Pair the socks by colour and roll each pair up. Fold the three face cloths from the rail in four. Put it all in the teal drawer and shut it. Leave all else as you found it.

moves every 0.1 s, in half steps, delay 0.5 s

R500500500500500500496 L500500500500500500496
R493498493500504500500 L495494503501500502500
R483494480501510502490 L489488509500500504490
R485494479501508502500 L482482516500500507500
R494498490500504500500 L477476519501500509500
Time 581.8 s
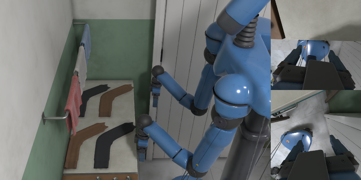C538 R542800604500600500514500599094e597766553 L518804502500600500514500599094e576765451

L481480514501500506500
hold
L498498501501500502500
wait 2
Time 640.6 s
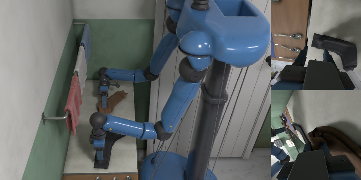C538 R461801589504561421497579561028e534749612 L464785485500600500498500600055e540751493

R500488504518504501505
R503486501522504500500
R504484498523504499506
R502482499526504500500
R502484499528506499506
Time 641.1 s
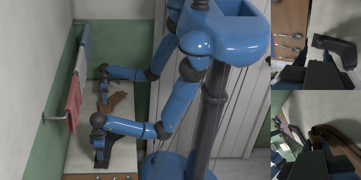C538 R461799594502570429498571570034e536750612 L464785485500600500498500600055e540751493

R502486499530506499500
R502488499532506500506
R502490499532506500500
R503496497532506498505
R501502493533506495500
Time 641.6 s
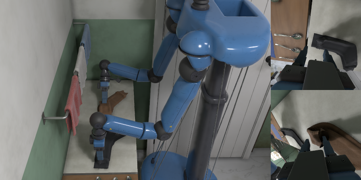C538 R461795595499584445501555584045e539751609 L464785485500600500498500600055e540751493

R501504491533508495505
R500504489533508497500
R502506488535508496505
R501508487534508494500
R500508485533508495503
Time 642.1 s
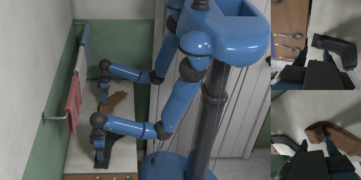C538 R462792594498596472507528596062e541752605 L464785485500600500498500600055e540751493

R501506487526506496500
R500504489520504496500
R500502494513502499500
hold
hold
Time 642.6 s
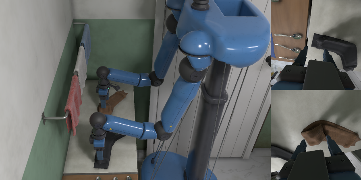C538 R462794591501600505515495599072e539751600 L464785485500600500498500600055e540751493

hold
hold
R502500510492498501497
R504500520482496503496
R504500526474496504500
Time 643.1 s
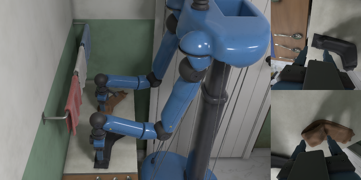C538 R462795589504598521518479596075e536750597 L464785485500600500498500600055e540751493

R504500531471494503500
R506502530469494504496
R505502528470494506500
R505502522472494505496
R502502514473494503500
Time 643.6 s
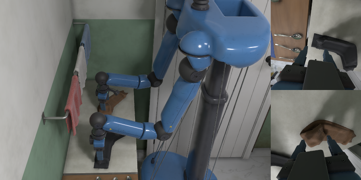C538 R462795591503599514517485597075e538751599 L464785485500600500498500600055e540751493

R500504506477496501497
R499508503481496501500
R498514501484496502500
R500518500484496502497
R500518500484496502500
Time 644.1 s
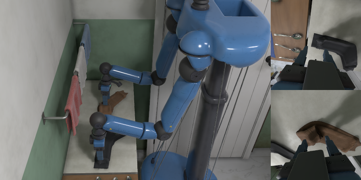C538 R464795599498599486512514598063e543752604 L464785485500600500498500600055e540751493

R498518501486498502500
R498514501489498500500
R498512501491498499496
R499508498
R500506500498500501496
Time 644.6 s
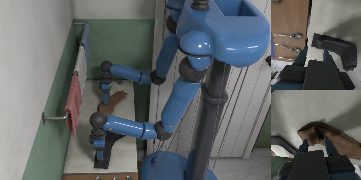C538 R463798600498595467507533594057e543752606 L464785485500600500498500600055e540751493

R500504500
R500504500500500500496
R500504500
R500504500500500500496
R502504499
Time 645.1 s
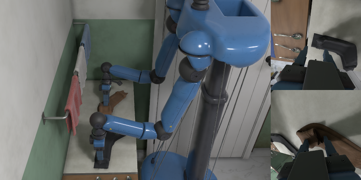C538 R463802600498591458505542591053e542752608 L464785485500600500498500600055e540751493

R502504499500500500496
R499504498
R499504498500500500496
hold
R500502500500500500496
